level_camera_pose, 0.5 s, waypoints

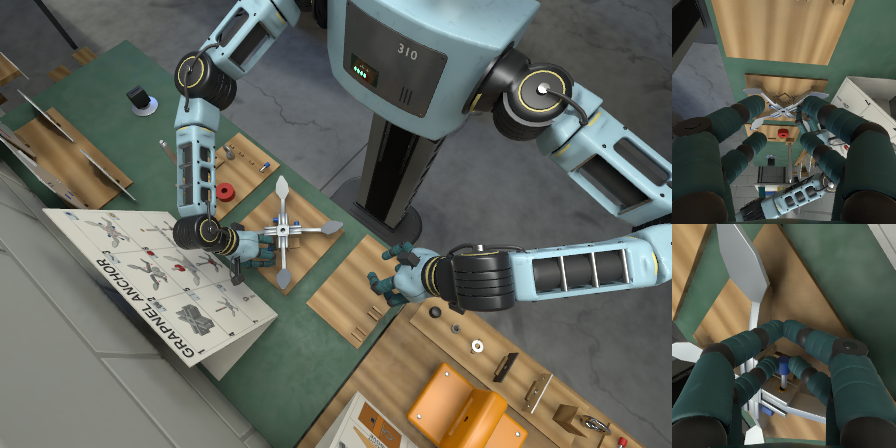R -146 814 250, 49 87 5, -86 50 -15, 0, tips 19 -6 130, 19 5 130, -19 11 131, -19 -12 131. L 112 605 156, -38 89 27, -58 0 -81, 30, tips 18 23 131, 19 -23 131, -19 -24 131, -19 23 131. Base. Camera 843, 3 92 38, 100 -3 0
R464704313549587505414550485000t500500500i500500500m500500500r500500500 L528651289462589527442500419030t500500500i500500500m500500500r500500500 B500500500

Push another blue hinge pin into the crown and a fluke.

R463704313550587505414550487000t500506497i500490495m500486494r500514494
